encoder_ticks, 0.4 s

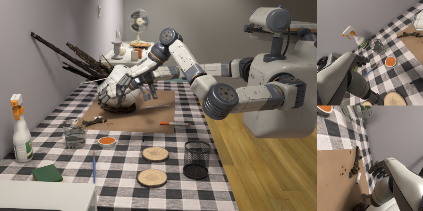R joints 78 30 -76 72 -148 59 -164, 669 -186 75, 36 -46 -81, 89 43 15, 57, tips 14 11 124, 21 83 125, 4 83 125, -12 83 122, -28 86 109. L joints 87 24 -53 86 52 -102 46, 545 93 210, 0 0 -100, -100 0 0, 96, tips 15 12 123, 21 -106 124, 4 -106 125, -13 -107 122, -28 -104 102. Torso joints 406. Camera 539 1021 507, -7 -94 -33, -100 6 3
2936,2393,1185,2866,367,2714,182,57,14,11,124,21,83,125,4,83,125,-12,83,122,-28,86,109,3042,2321,1444,3023,2641,885,2566,96,15,12,123,21,-106,124,4,-106,125,-13,-107,122,-28,-104,102,406

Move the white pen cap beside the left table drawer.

3018,2238,1015,2533,483,2557,102,57,15,11,124,21,83,125,4,83,125,-12,83,122,-28,86,109,3042,2321,1445,3022,2641,885,2566,96,15,12,123,21,-106,124,4,-106,125,-13,-107,122,-28,-104,102,406
